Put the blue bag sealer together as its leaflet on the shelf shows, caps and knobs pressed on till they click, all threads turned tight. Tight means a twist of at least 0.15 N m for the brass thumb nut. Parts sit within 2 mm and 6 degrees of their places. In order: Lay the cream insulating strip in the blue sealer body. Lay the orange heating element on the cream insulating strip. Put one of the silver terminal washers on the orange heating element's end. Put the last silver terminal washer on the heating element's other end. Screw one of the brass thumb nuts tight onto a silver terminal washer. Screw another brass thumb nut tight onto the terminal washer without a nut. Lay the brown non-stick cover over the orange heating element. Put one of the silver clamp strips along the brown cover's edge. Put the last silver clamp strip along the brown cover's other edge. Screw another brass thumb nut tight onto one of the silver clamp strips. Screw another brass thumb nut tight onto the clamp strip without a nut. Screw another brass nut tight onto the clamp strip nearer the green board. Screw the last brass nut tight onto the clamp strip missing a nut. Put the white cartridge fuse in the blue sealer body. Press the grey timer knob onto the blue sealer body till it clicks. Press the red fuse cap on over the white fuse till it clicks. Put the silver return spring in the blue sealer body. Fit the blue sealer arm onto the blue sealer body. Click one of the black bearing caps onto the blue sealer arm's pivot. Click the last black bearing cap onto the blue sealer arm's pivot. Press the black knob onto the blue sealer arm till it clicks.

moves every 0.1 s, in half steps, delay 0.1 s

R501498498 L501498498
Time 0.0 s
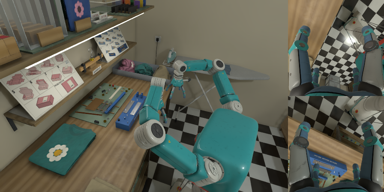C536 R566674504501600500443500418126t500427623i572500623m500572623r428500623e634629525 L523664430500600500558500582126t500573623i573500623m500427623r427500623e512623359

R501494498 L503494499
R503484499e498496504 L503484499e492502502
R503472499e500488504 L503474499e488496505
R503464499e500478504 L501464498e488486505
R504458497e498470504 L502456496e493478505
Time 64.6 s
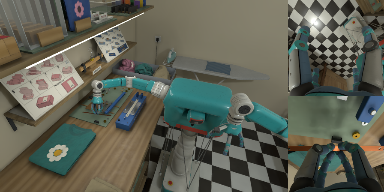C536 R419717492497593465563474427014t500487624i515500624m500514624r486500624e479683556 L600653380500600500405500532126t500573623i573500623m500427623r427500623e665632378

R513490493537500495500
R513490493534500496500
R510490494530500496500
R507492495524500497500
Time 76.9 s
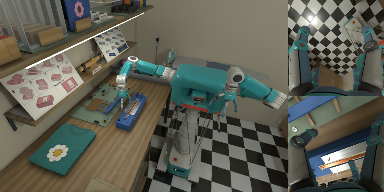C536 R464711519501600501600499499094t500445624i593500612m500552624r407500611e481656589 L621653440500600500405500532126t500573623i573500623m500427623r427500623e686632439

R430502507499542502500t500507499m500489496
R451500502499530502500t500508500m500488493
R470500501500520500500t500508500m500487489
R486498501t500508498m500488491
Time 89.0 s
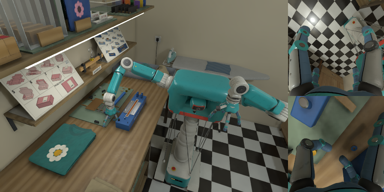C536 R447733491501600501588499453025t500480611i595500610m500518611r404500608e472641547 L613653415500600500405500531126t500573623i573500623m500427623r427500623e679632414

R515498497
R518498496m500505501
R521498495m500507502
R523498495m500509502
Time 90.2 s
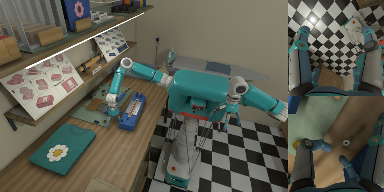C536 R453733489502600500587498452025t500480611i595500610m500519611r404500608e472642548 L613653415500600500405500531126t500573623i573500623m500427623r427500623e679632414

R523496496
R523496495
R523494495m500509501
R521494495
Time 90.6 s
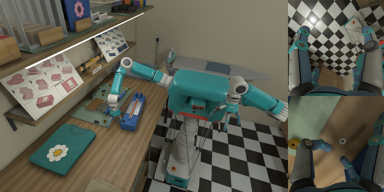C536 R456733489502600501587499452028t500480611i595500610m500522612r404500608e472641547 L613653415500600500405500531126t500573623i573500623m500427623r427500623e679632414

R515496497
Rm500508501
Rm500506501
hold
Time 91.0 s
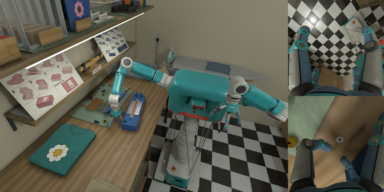C536 R457733488502600501588499452031t500480611i595500610m500524612r404500608e472641547 L613653415500600500405500531126t500573623i573500623m500427623r427500623e679632414

Rm500503501
R504496505499502502500
R502500517499510502500m500501500e492556548
R501504528500518500500m500499500e494572561
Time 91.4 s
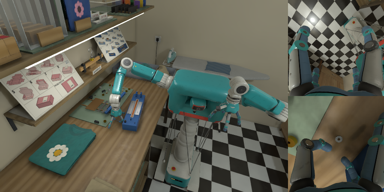C536 R458733489501600501587499451032t500480611i595500610m500525612r404500608e472643549 L613653415500600500405500531126t500573623i573500623m500427623r427500623e679632414

R499508531500520500500m500497499
R499508522499518502500m500495499
R502510513
R503510504m500497499
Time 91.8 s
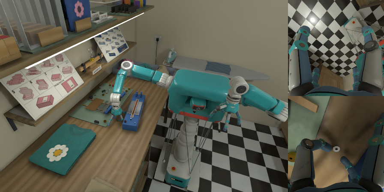C536 R458735494501600500580500439029t500480611i595500610m500522612r404500608e471655560 L613653415500600500405500531126t500573623i573500623m500427623r427500623e679632414

R501506503500500500500
hold
Rm500499500
hold
R500498500
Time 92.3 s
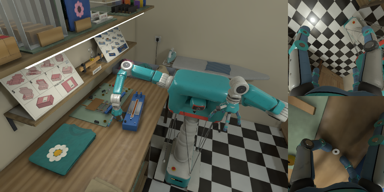C536 R458737494501600500579500439027t500480611i595500609m500520611r404500608e471655559 L613653415500600500405500531126t500573623i573500623m500427623r427500623e679632414

R501500498
R502502496
R503504499
R502504501501500498500
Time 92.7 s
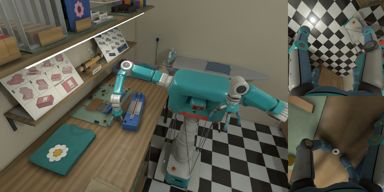C536 R458738494501600500579500439026t500480611i595500609m500520611r404500608e471654558 L613653415500600500405500531126t500573623i573500623m500427623r427500623e679632414

R502504501
R500504500
R500504500
R501496503
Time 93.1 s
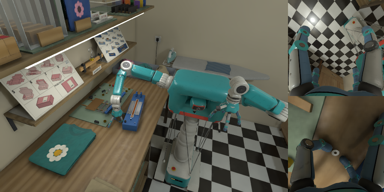C536 R458739494501600501579499439026t500480611i595500609m500520611r404500608e471653557 L613653415500600500405500531126t500573623i573500623m500427623r427500623e679632414

R501496503
hold
hold
hold
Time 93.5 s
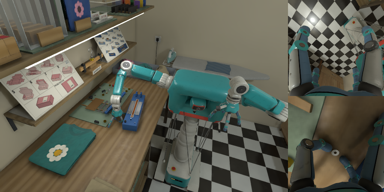C536 R458739494501600501579499439026t500480611i595500609m500520611r404500608e471653557 L613653415500600500405500531126t500573623i573500623m500427623r427500623e679632414

hold
Rt500505500i501500499m500495500
hold
Rm500495500
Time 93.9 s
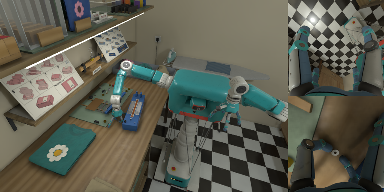C536 R458739494501600501579499439022t500482611i595500610m500518611r404500608e471653557 L613653415500600500405500531126t500573623i573500623m500427623r427500623e679632414

Rt500504500m500495500
R499498502t500504500m500495500
R499500502t500504500m500495500
Rt500504500m500495500
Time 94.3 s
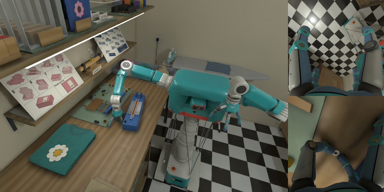C536 R458739494502600501579499439011t500487611i595500610m500512611r404500608e471653557 L613653415500600500405500531126t500573623i573500623m500427623r427500623e679632414

Rt500501499m500498498
Rt500503497i499500501m500495496r502500502
Ri496500503r504500504
Ri495500504r505500504
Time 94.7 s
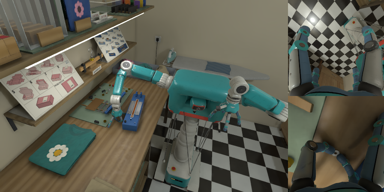C536 R458739493501600501579499439010t500488610i594500610m500512611r405500609e471653557 L613653415500600500405500531126t500573623i573500623m500427623r427500623e679632414

Ri495500504r505500504
Ri495500504r505500504
Ri495500504r505500504
hold
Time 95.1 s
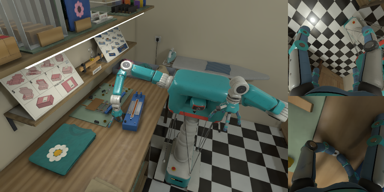C536 R458739493501600501579499439010t500488610i591500613m500511611r408500612e471653557 L613653415500600500405500531126t500573623i573500623m500427623r427500623e679632414

hold
R501492503r505500504
R501480503
R501456503r505500504
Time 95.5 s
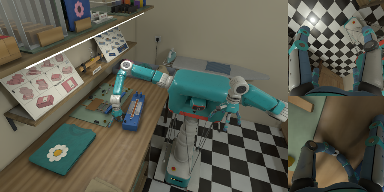C536 R458738494502600501579499439010t500488610i588500616m500511611r411500614e471653557 L613653415500600500405500531126t500573623i573500623m500427623r427500623e679632414

R502432501r502500501
R501412503
R504406502500502500500
R530422499500510500500
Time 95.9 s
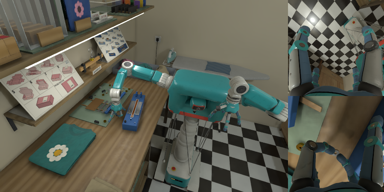C536 R458722494501600501580499439010t500488610i587500616m500511611r416500618e472657563 L613653415500600500405500531126t500573623i573500623m500427623r427500623e679632414

R561444497500516500500
R583468495500522500500
R592486494498524499500
R585494495498522499500
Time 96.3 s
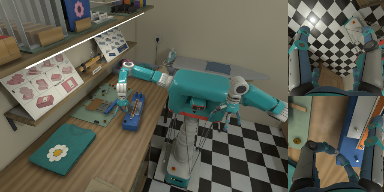C536 R472712493501600500571500429010t500488610i587500616m500511611r417500619e473658566 L613653415500600500405500531126t500573623i573500623m500427623r427500623e679632414

R571496496499520497500
R552496497501514498500
R533498498500508500500
R516498500500504500500
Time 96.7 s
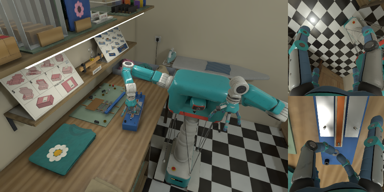C536 R486712492501600500561500421010t500488610i587500616m500511611r417500619e473657564 L613653415500600500405500531126t500573623i573500623m500427623r427500623e679632414

hold
hold
hold
R501510498498500499500e501492498
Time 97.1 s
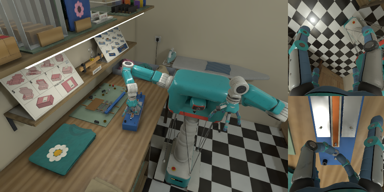C536 R487712492501600500560500420010t500488610i587500616m500511611r417500619e472656563 L613653415500600500405500531126t500573623i573500623m500427623r427500623e679632414

R502522496
R501524498
R500518500
R499508502
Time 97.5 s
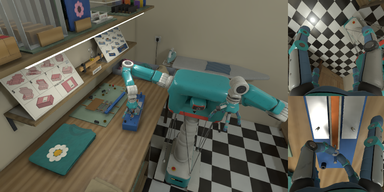C536 R488716491502600500560499420010t500488610i587500616m500511611r417500619e472655563 L613653415500600500405500531126t500573623i573500623m500427623r427500623e679632414

hold
hold
R502498501
R502502501
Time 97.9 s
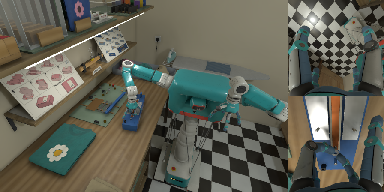C536 R487717491501600500560499420010t500488610i587500616m500511611r417500619e472655562 L613653415500600500405500531126t500573623i573500623m500427623r427500623e679632414

R502506501502500501500
R502506501
R502506501
R499508502
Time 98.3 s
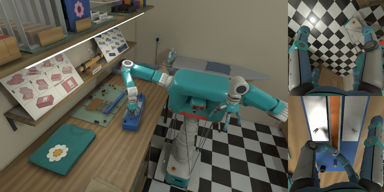C536 R488718491501600500560500420010t500488610i587500616m500511611r417500619e472654562 L613653415500600500405500531126t500573623i573500623m500427623r427500623e679632414

R499508502
R500508500
R502508501
R502508501
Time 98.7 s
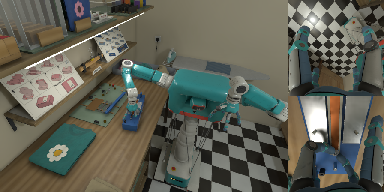C536 R488721491501600501560500420010t500488610i587500616m500511611r417500619e472653561 L613653415500600500405500531126t500573623i573500623m500427623r427500623e679632414

R501506503
R499498502
hold
hold
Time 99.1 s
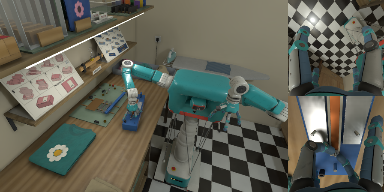C536 R487721491501600500560500420010t500488610i587500616m500511611r416500618e472653561 L613653415500600500405500531126t500573623i573500623m500427623r427500623e679632414

R502498501
hold
hold
Rt500502499m500496498r498500499
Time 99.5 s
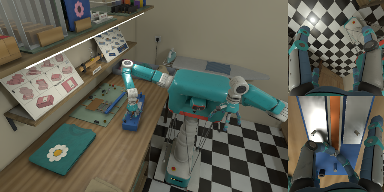C536 R488722491501600500560500420010t500488610i587500616m500511611r416500618e472653561 L613653415500600500405500531126t500573623i573500623m500427623r427500623e679632414

R501498503501500498500t500501499m500498499
Rt500499500m500501500r500500501
Rt500498500m500502500
Rt500496500m500504500r499500499
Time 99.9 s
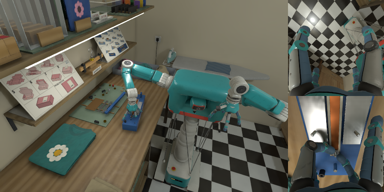C536 R488721491501600501560500420010t500488610i587500616m500512610r415500618e472653561 L613653415500600500405500531126t500573623i573500623m500427623r427500623e679632414

Rt500496500m500505500r501500501
Ri501500500r500500501
hold
hold
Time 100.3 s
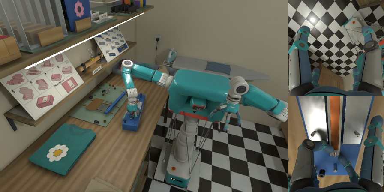C536 R488722491502600501560500420019t500483610i586500617m500516610r414500617e472653561 L613653415500600500405500531126t500573623i573500623m500427623r427500623e679632414

hold
R502490501t500498500i502500498m500502500r499500499
R502484501i505500497r493500494
R500476500t500498501i507500495r494500495
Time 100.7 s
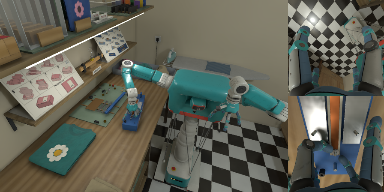C536 R488720491502600501560500420021t500482610i585500617m500517610r416500618e472653561 L613653415500600500405500531126t500573623i573500623m500427623r427500623e679632414

R499470502i506500496m500501501r489500491
R499462502i505500496r491500493
R502458501i504500496r493500495
R502464501i503500497
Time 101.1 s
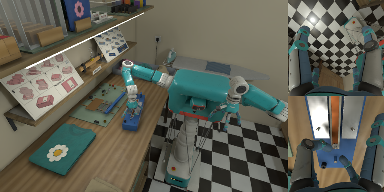C536 R488714491502600501560499420024t500481611i592500613m500519611r410500614e472655562 L613653415500600500405500531126t500573623i573500623m500427623r427500623e679632414

R500476500i503500497r497500497
R500488500i504500496r496500497
hold
hold
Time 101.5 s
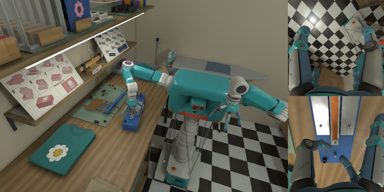C536 R488710491502600501560500420025t500481611i591500613m500519611r405500610e472655562 L613653415500600500405500531126t500573623i573500623m500427623r427500623e679632414

Ri503500497m500501500
Rt500494505i500500499m500507505r503500502
Rt500478513i493500505m500523513r510500508
Rt500462513i486500508m500537513r518500511
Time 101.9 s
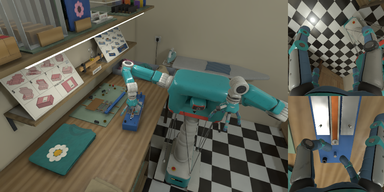C536 R488710491502600501560500420031t500478614i590500614m500522614r406500610e472655562 L613653415500600500405500531126t500573623i573500623m500427623r427500623e679632414

Rt500455507i485500508m500542507r520500512
Rt500467500i489500505m500534500
Rt500482497i496500501
Ri501500499
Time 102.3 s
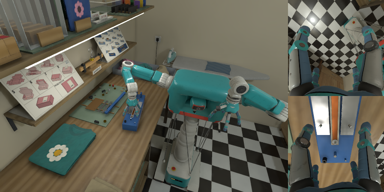C536 R488710491502600501560500420123t500431625i571500625m500567625r425500622e472655562 L613653415500600500405500531126t500573623i573500623m500427623r427500623e679632414

Ri503500498
R498496504t500504499i499500497m500497499r505500500
R482490515t500512500i492500497m500489500r512500500
R465486531t500512500m500489500r511500500
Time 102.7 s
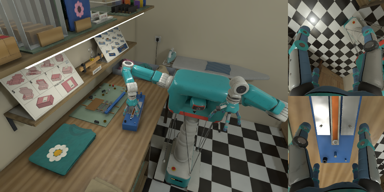C536 R487709492501600501560500420126t500430623i567500626m500569624r430500624e472655563 L613653415500600500405500531126t500573623i573500623m500427623r427500623e679632414

R443480549t500511500i495500497m500489499r510500499
R430474560t500507500i492500499m500490500r511500500
R425472566t500505500i489500500m500489500r511500500e525534550 Le500500500
R422472567t500504500i488500500m500489500r512500500e527506547 Le500500500
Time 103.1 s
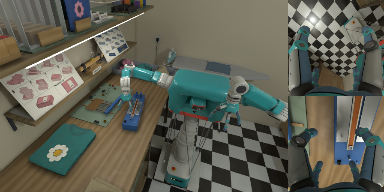C536 R476706501502600500560499420100t500443623i559500623m500557623r443500623e476666572 L613653415500600500405500531126t500573623i573500623m500427623r427500623e679632414

R422472567t500505500i489500500m500489500r511500500e523500538
R422472567t500507500i489500500m500489500r511500500e517506528 Le502498501
R420476566t500508500i488500500m500488500r512500500e515508522
R422482567502498501500t500508500i488500500m500488500r512500500
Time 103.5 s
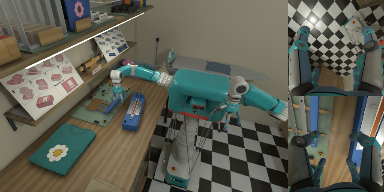C536 R459700515502600500560499420082t500449623i545500623m500544624r456500623e481667581 L613653415500600500405500531126t500573623i573500623m500427623r427500623e679632414

R423500565502492501500t500508500i488500500m500488500r512500500
R426522564502486501500t500511500i488500500m500487500r512500500
R427538562501480503500t500512500i487500500m500487500r513500500
R428542561500478504500t500512500i487500500m500487500r513500500
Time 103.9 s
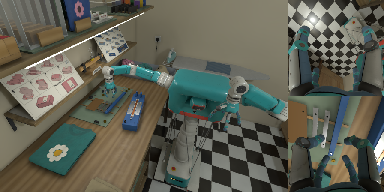C536 R439701531502600500566499425053t500462624i530500624m500529624r471500624e483669584 L613653415500600500405500531126t500573623i573500623m500427623r427500623e679632414

R427532562502484513500t500513500i487500500m500486500r513500500
R427520562505490523500t500513499i489500499m500493499r506500499
R433510559509494537500t500513499i493500499m500493499r507500499e518512521
R437502556511498547500t500509500i498500499m500497499r503500499e524520527
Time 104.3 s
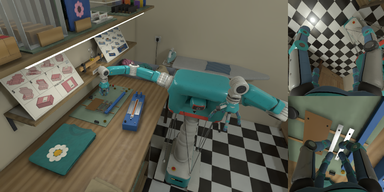C536 R425708542493600501573506432027t500475623i517500624m500516624r483500624e484671586 L613653415500600500405500531126t500573623i573500623m500427623r427500623e679632414

R440496554510500551500t500509495i484500491m500481491r518500491e527534526
R438496555510500551500t500502500i498500500m500499500r502500500
R434500557511500550500t500506497i492500496m500492496r508500496
R433500559511500550500t500517490i479500484m500478483r521500484
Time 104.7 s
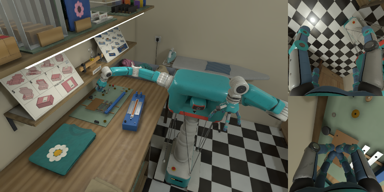C536 R408708556454588510564541435009t500486621i509500621m500508621r491500621e490676591 L613653415500600500405500531126t500573623i573500623m500427623r427500623e679632414

R432500561509498546500t500500501i502500501m500502501r498500501
R431502562507498541500t500506497i488500493m500486492r513500493
R438514555501500523500t500495504i507500504m500506503r493500504
R450528541496498503500t500500501i499500500m500497499r501500500
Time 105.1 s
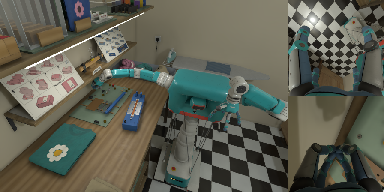C536 R392709569429569514548562438002t500491620i506500619m500507621r494500620e494682594 L613653415500600500405500531126t500573623i573500623m500427623r427500623e679632414

R471532523493498487500t500498502i502500501m500501500r498500501
R491530509493500480500t500498501i504500502m500504501r496500502
R500520500495500481500t500498502m500504502
R500512500496498486500i504500502r496500502
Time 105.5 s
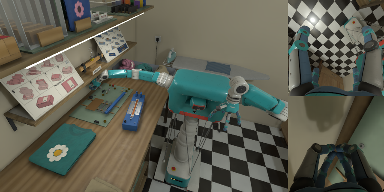C536 R386716573435576510554554436009t500488622i510500622m500510622r490500622e490683590 L613653415500600500405500531126t500573623i573500623m500427623r427500623e679632414

hold
R502500501498500499500
hold
hold
